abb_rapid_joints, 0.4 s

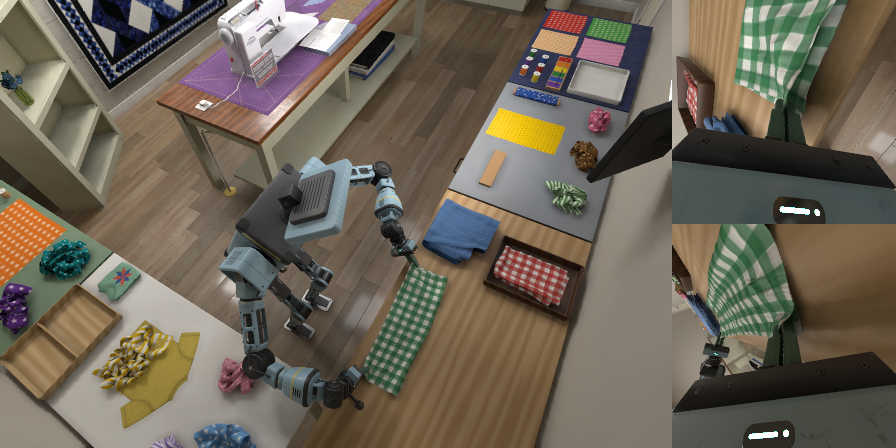R joints 67 48 -29 81 -83 78 25, 578 -309 23, 19 70 -69, -17 -67 -73, 2. L joints 86 55 -75 118 29 -57 -18, 575 219 23, 71 -18 -69, -70 -7 -71, 2. Torso joints 372. Base. Camera 764 -617 1576, -33 46 -82, 87 49 -8
T_ROB_R: MoveAbsJ [67.1,48.3,-29.0,80.6,-82.9,77.5,24.5], vmax, fine, tool0;
T_ROB_R: g_MoveTo 1.9;
T_ROB_L: MoveAbsJ [85.8,55.3,-74.5,117.7,29.2,-57.5,-17.7], vmax, fine, tool0;
T_ROB_L: g_MoveTo 1.9;
Set_torso [372.4];
Set_base [0.0,0.0,0.0];

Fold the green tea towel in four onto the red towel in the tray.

T_ROB_R: MoveAbsJ [67.2,48.4,-28.9,80.8,-82.9,77.6,24.8], vmax, fine, tool0;
T_ROB_R: g_MoveTo 13.3;
T_ROB_L: MoveAbsJ [85.9,55.3,-74.4,117.7,29.4,-57.6,-17.7], vmax, fine, tool0;
T_ROB_L: g_MoveTo 13.2;
